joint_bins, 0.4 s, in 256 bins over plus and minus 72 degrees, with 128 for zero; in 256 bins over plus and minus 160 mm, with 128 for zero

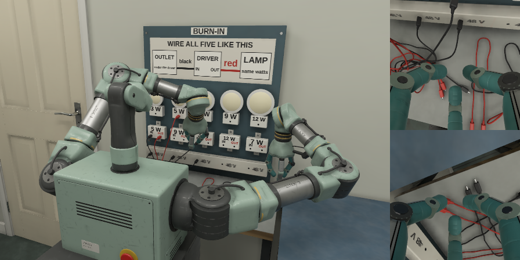R joints 97 55 -73 96 -141 138 42, 509 -351 133, 12 -1 -99, -60 80 -8, 24, tips 0 -20 147, 17 10 147, -17 10 147. L joints 136 3 -111 96 -106 97 1, 509 -5 220, 50 22 -84, 56 -82 13, 24, tips 0 20 146, 18 -10 147, -17 -10 146. Torso joints 197. Base. Camera -504 -367 583, 91 32 -28, 34 -94 2

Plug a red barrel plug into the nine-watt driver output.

128 128 128 128 128 128 128 43 128 128 128 128 128 128 128 128 128 121 144 131 135 142 123 80 43 128 128 128 128 128 128 128 128 128 128 128 128 128
